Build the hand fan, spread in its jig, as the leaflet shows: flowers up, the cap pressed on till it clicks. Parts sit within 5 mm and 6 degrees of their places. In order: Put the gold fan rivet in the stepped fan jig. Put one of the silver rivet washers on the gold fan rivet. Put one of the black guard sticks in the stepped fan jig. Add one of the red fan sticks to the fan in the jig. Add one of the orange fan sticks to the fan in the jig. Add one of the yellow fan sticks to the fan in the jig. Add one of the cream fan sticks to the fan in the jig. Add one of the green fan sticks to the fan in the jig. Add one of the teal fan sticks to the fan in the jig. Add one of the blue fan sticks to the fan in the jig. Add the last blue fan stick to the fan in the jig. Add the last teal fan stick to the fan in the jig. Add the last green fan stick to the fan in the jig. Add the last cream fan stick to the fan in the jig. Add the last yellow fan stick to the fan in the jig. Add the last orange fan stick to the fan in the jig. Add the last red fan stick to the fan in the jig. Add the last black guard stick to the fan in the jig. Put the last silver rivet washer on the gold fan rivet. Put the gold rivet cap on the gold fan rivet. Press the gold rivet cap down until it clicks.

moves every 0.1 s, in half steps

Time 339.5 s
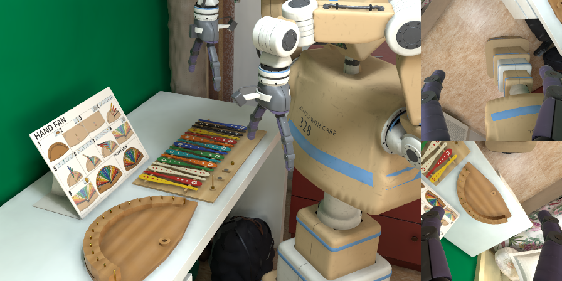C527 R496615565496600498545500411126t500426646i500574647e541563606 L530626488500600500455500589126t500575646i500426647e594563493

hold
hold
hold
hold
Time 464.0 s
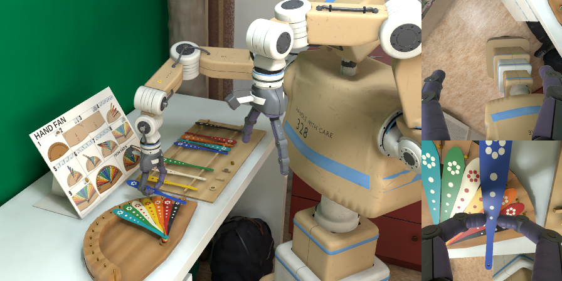C527 R456717586501600500550499587012t500485630i500514630e482625628 L527626484500600500455500590126t500575646i500426647e591563489

hold
hold
hold
hold
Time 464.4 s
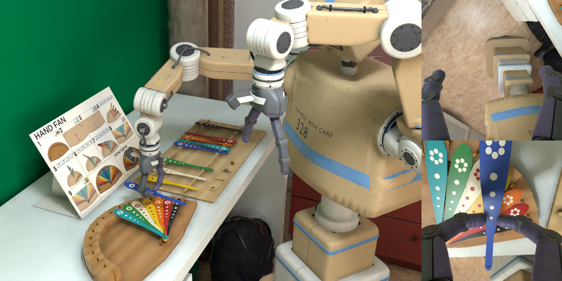C527 R456717585500600500548500588012t500485630i500514630e482625626 L527626484500600500455500590126t500575646i500426647e591563489

hold
R504496503
hold
hold
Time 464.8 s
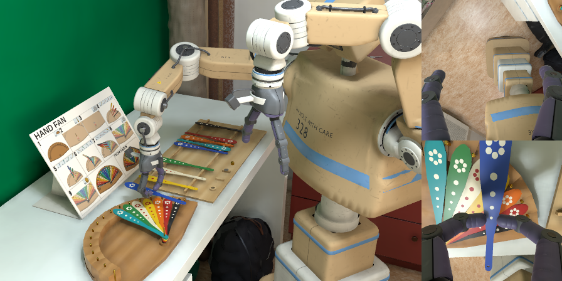C527 R456717585500600500548500588012t500485630i500514630e482625627 L527626484500600500455500590126t500575646i500426647e591563489

hold
B503502500
B511509500
B520518500
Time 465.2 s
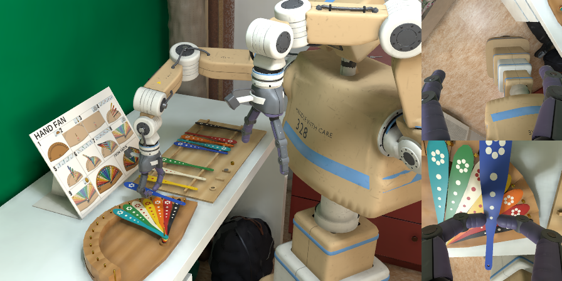C527 R455717584500600500548500588012t500485630i500514630e481625624 L527625483500600500456500590126t500575646i500426647e589563487

B528524500
B532527500
R502498500 B530526499
B524521499
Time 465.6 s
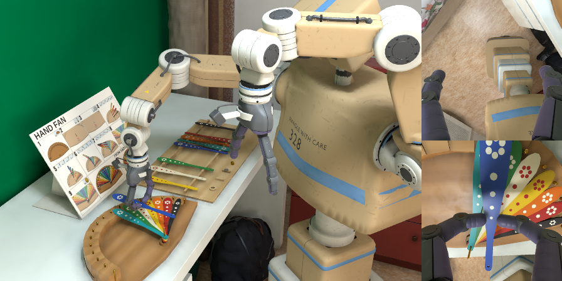C527 R448717567500600501548499588012t500485630i500514630e474625609 L519626466500600500456500590126t500575646i500426647e583563472

B514512500
hold
hold
hold
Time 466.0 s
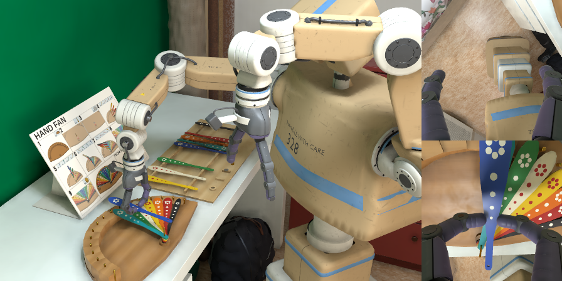C527 R447717564500600500548500588012t500485630i500514630e473625606 L519626463500600500456500590126t500575646i500426647e582563467

hold
Rt500504498i500497499
hold
hold
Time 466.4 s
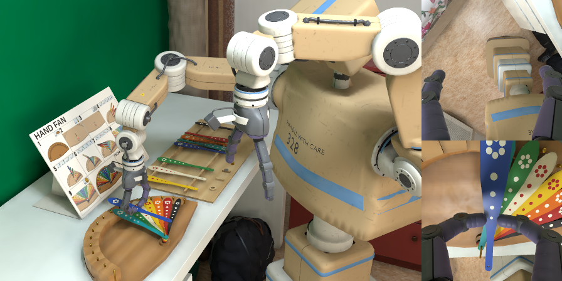C527 R446717564500600500548500588012t500485630i500514630e473625605 L518626463500600500456500590126t500575646i500426647e581563467

hold
hold
hold
R502498498
R499500494
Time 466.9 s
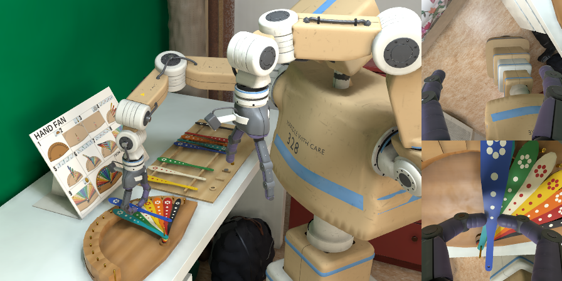C527 R446717564500600500548500588012t500486630i500514630e473625605 L518626463500600500456500590126t500575646i500426647e581563467

R497500491
R498502489
R498502489
R497502491
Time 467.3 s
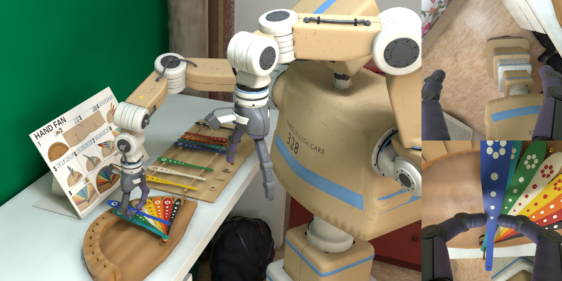C527 R445718562500600500548500588012t500486630i500514630e473626602 L518626463500600500456500590126t500575646i500426647e581563467

R497502491500498502500
R497502491
R497502491
R499502494
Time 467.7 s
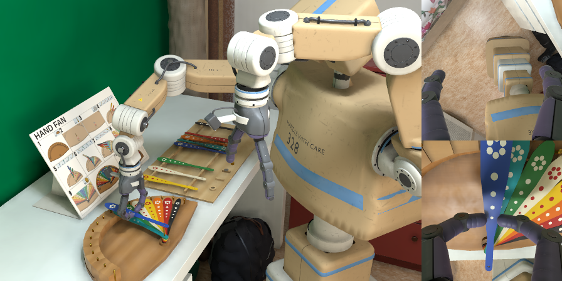C527 R444719560500600500547500588012t500486630i500514630e472627600 L518626463500600500456500590126t500575646i500426647e581563467

R500502498
R502504500
R504506501
R504506501
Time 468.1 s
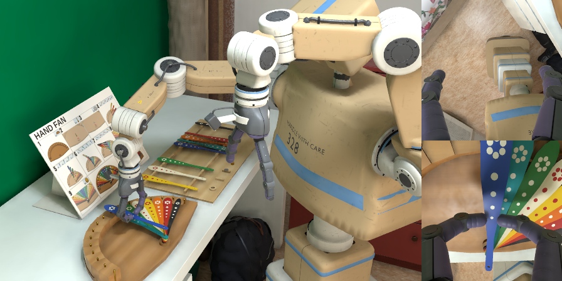C527 R444721560500600500547500588012t500486630i500514630e472628600 L518626463500600500456500590126t500575646i500426647e581563467

R504506501
R502508498
R502508498
R502508500
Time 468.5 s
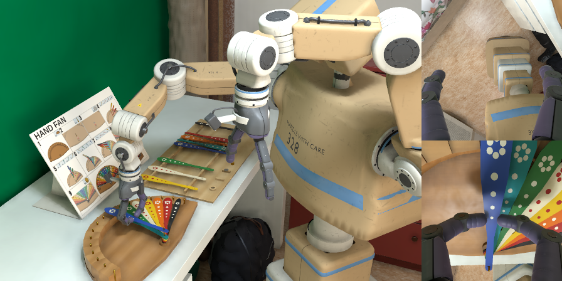C527 R444723560500600500547500588012t500486630i500514630e472629599 L518626463500600500456500590126t500575646i500426647e581563467

R504508501
R504508501
R504508501
R502508500
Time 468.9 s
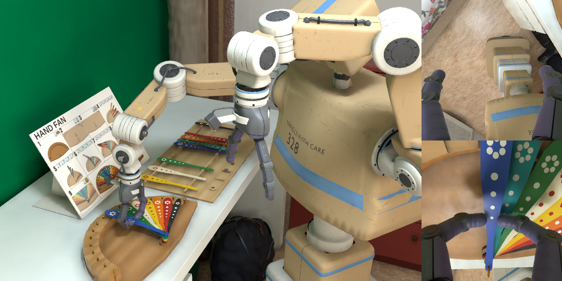C527 R444726560500600500547500588012t500486630i500514630e472631599 L518626463500600500456500590126t500575646i500426647e581563467

R502506500
R504504499
hold
hold
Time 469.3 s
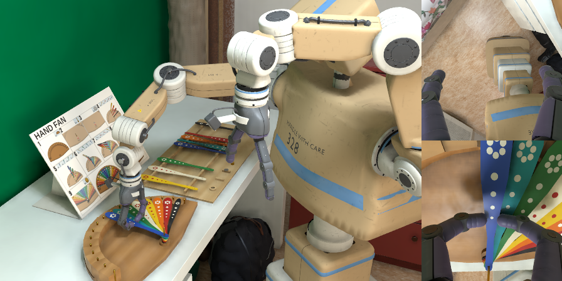C527 R444727560500600500547500588012t500486630i500514630e472632598 L518626463500600500456500590126t500575646i500426647e581563467

R502498500
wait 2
Rt500502499
Rt500501500i500499500
Rt500499500i500501500
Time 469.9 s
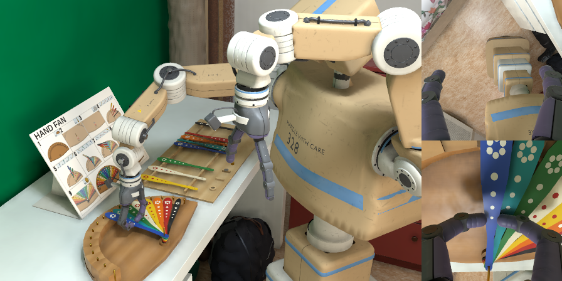C527 R444727560500600500547500588012t500486630i500514630e472632598 L518626463500600500456500590126t500575646i500426647e581563467

Rt500497500i500503500
hold
hold
R502494500t500499500
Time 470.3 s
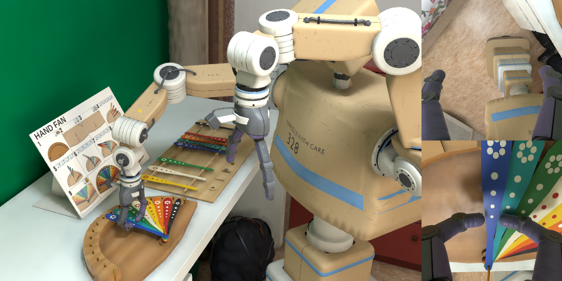C527 R444727560500600500547500588017t500483630i500517630e472632598 L518626463500600500456500590126t500575646i500426647e581563467

R502490500t500499500
R504486503
R508480512
R514474527
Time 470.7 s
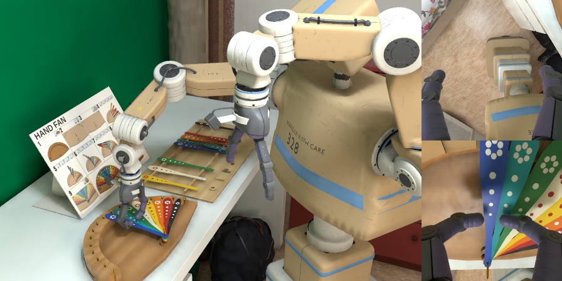C527 R444725561500600500547500588019t500482630i500517630e472630600 L518626463500600500456500590126t500575646i500426647e581563467

R521474552500498500500
R529478578
R535484602500498498500
R541492615500498498500
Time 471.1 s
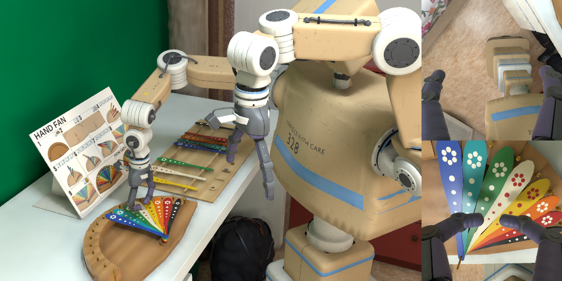C527 R450721576499600500546500589019t500482630i500517630e474627618 L518626463500600500456500590126t500575646i500426647e581563467

R544496621500498498500
R546498622500498498500
R544500619
R546500622500498500500
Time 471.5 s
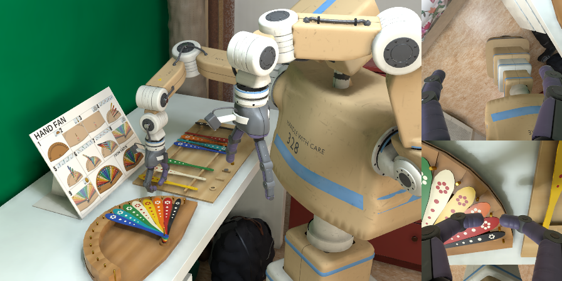C527 R459721603500600500545501589019t500482630i500517630e485628643 L518626463500600500456500590126t500575646i500426647e581563467

R544500623502496500500
R544500623
R544498621500498498500
R544498619
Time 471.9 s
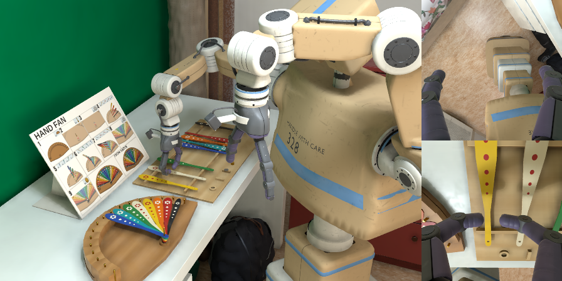C527 R468722629500600499543501590019t500482630i500517630e505632662 L518626463500600500456500590126t500575646i500426647e581563467

R544498619502498500500
R546498624502498500500e585506539 Le496502501
R542498619502498500500e571486526 Le496502501
R542500619502496500500e556468518 Le498502502
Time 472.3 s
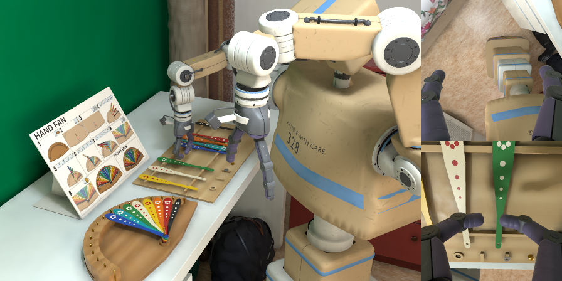C527 R477722656500600499542501591019t500482630i500517630e524633671 L518626463500600500456500590126t500575646i500426647e581563467

R539504612e543466511
R538506606502498500500e531474507
R533508593
R529508578502498500500
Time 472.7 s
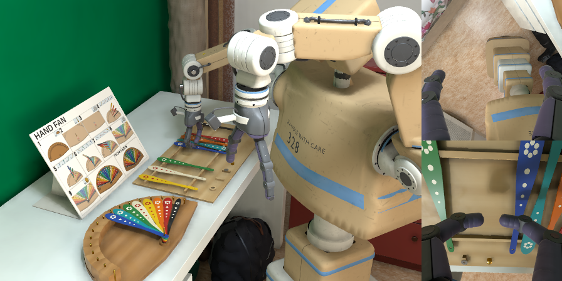C527 R485724678500600499540501592019t500482630i500517630e531627673 L518626463500600500456500590126t500575646i500426647e581563467

R521506554
R515502533
R508498514
R504496503
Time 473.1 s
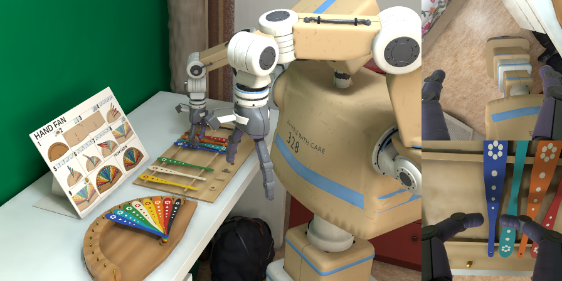C527 R488725687501600500540500592019t500482630i500517630e532627673 L518626463500600500456500590126t500575646i500426647e581563467

hold
hold
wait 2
R501498496
hold
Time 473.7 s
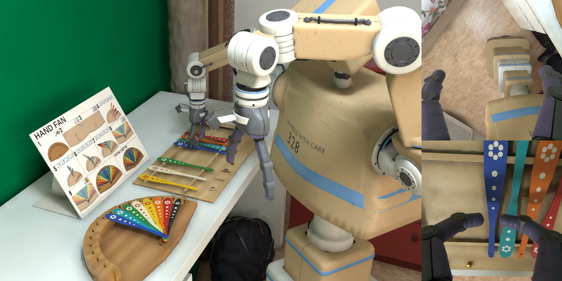C527 R488725687500600500540500592019t500482630i500517630e532627673 L518626463500600500456500590126t500575646i500426647e581563467

hold
hold
R502502500
R504510501
R504516501
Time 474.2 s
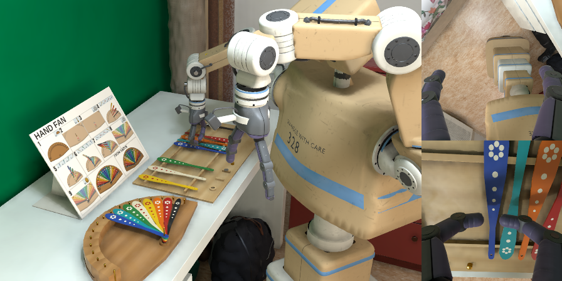C527 R488727687501600500540500592019t500482630i500517630e531627673 L518626463500600500456500590126t500575646i500426647e581563467

R504518501500498502500
R504518501
R504516501
R502512498
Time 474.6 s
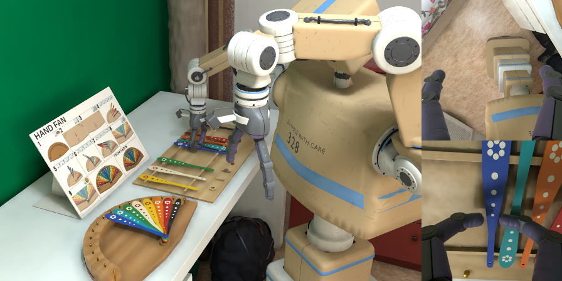C527 R488731687500600500539500592019t500482630i500517630e530628673 L518626463500600500456500590126t500575646i500426647e581563467

R502508498
hold
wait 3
Ri500501501
hold
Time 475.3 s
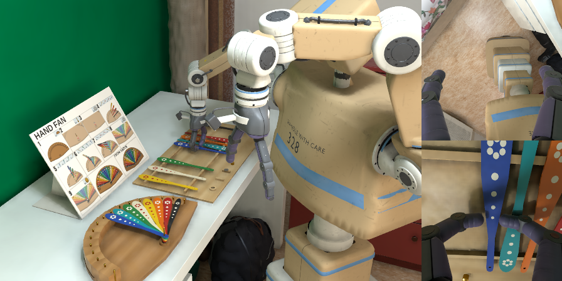C527 R488733687500600500539500592019t500482630i500517630e529629673 L518626463500600500456500590126t500575646i500426647e581563467

R502496500
hold
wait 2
R501498496t500505500i500495500
R499500492
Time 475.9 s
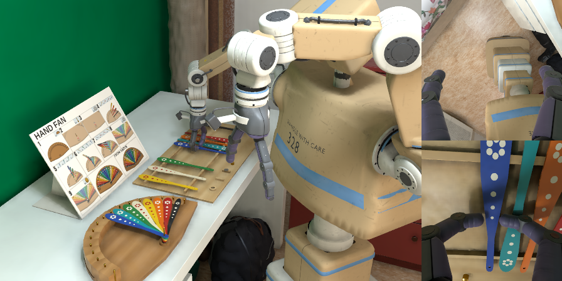C527 R488733687500600500539500592017t500483630i500517631e529629673 L518626463500600500456500590126t500575646i500426647e581563467

R499500492i500495500
R499500492t500499500i500499500
Rt500500499i500496498
Rt500501499i500494497
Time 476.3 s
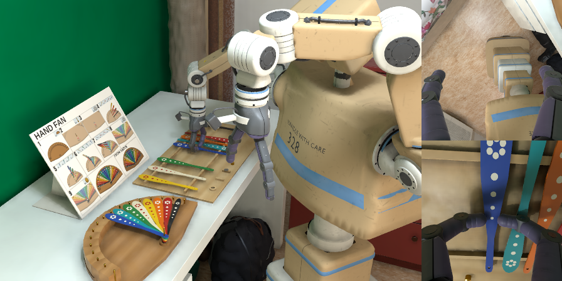C527 R488733686500600500539500592013t500485630i500515631e529629673 L518626463500600500456500590126t500575646i500426647e581563467

R500494498t500502499
R501486496
R498476486t500503499
R495466471e510500502
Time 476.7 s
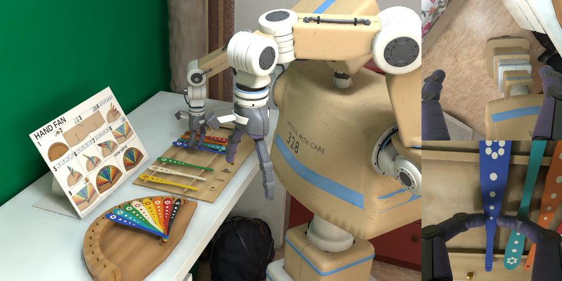C527 R487731684500600500539500592012t500485630i500514630e530628673 L518626463500600500456500590126t500575646i500426647e581563467

R485460445
R475460421
R468468401500498498500
R463476388
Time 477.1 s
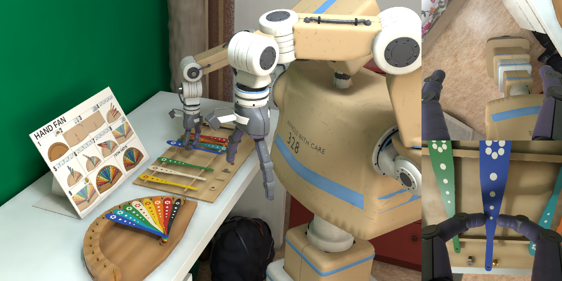C527 R482723669500600500538500592012t500485630i500514630e529628672 L518626463500600500456500590126t500575646i500426647e581563467

R460484379500498500500
R461490375498498500500
R460490377498498500500
R459488375498496500500
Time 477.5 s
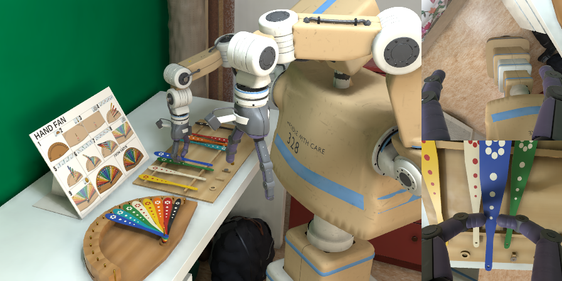C527 R473721643500600500537500593012t500485630i500513630e515631668 L518626463500600500456500590126t500575646i500426647e581563467

R459486375
R460484379500498500500
R461482375500498500500e407506425
R463484376e409490413
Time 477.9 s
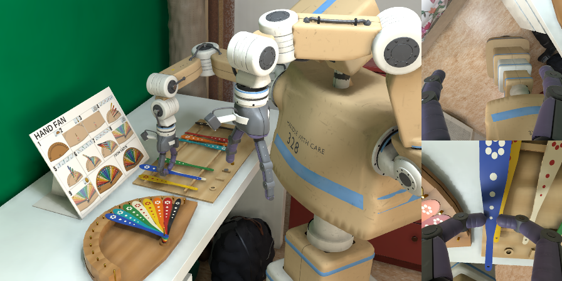C527 R463719617500600500535500594012t500485630i500513630e495634654 L518626463500600500456500590126t500575646i500426647e581563467

R460486377498498500500e419474407
R460490377e425466396
R462492382500498500500t500504498i500496499e434464387
R462494382500496502500e447474383
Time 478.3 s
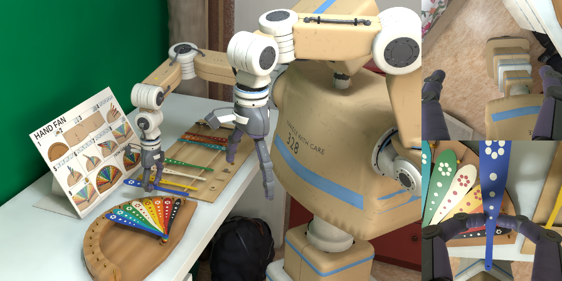C527 R454717591501600500534500594012t500485630i500513630e479627632 L518626463500600500456500590126t500575646i500426647e581563467

R465498388e459496387
R466502393e473506388 Le493506503
R470504403
R477502423500498502500
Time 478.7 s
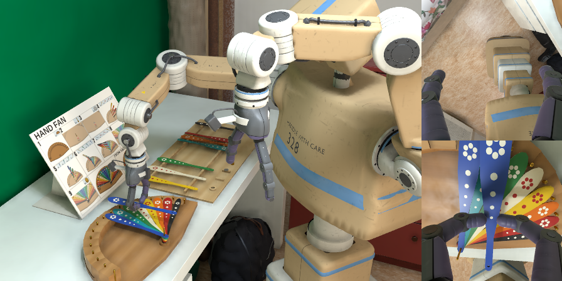C527 R446718568501600500533499594012t500486630i500514631e473627609 L518626463500600500456500590126t500575646i500426647e581563467

R484496442
R494500466
R499498484
hold
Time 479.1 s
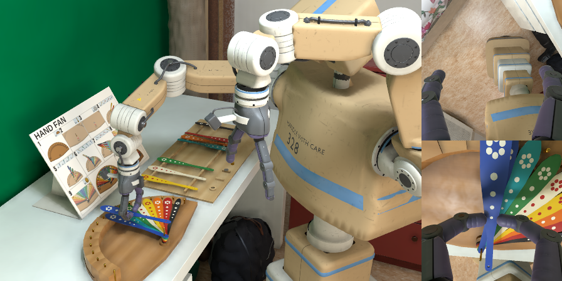C527 R444718559500600500532500595012t500486630i500514631e472627600 L518626463500600500456500590126t500575646i500426647e581563467

R502498500
hold
hold
R501498496
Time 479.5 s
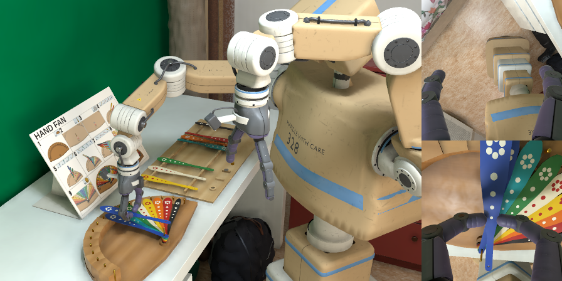C527 R443718559500600500532500595012t500486630i500514631e472627600 L518626463500600500456500590126t500575646i500426647e581563467

R499498492
R500498490500498500500
R500500490
R500500490
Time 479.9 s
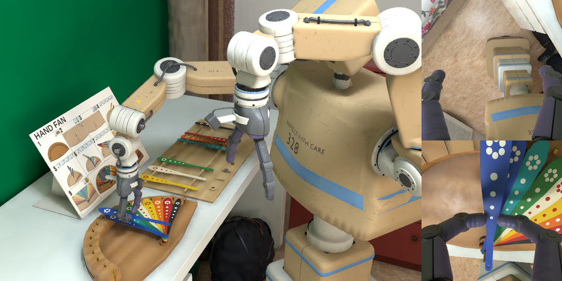C527 R443719557500600500531500595012t500486630i500514631e473628597 L518626463500600500456500590126t500575646i500426647e581563467

R500500490
R499500492
R501502496
R502502500
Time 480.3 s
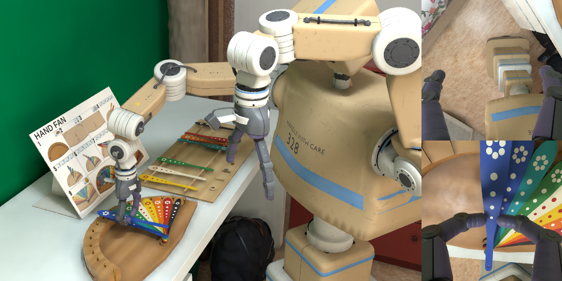C527 R442720556500600500531500595012t500486630i500514631e473629595 L518626463500600500456500590126t500575646i500426647e581563467

R502504500
R502506500
R502508500
R504508501
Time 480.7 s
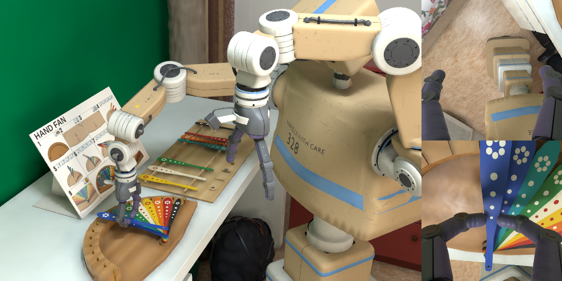C527 R442722556500600500531500595012t500486630i500514631e473630594 L518626463500600500456500590126t500575646i500426647e581563467

R504508501
R504508501
R502508498
R502508498
